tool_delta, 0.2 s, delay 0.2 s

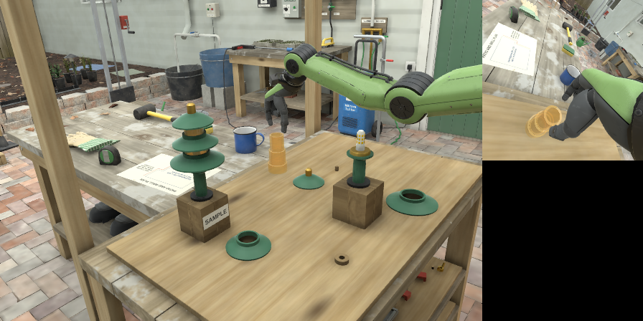R 77 386 1122, 0 100 0, -45 0 89, 37, tips 15 11 125, 15 83 125, 6 44 74, -10 40 66. Base. Camera 546, -3 40 92, 100 7 0

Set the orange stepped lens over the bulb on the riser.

R501501531500500500490t500505499i500493500m500500499r500500499 B500500500
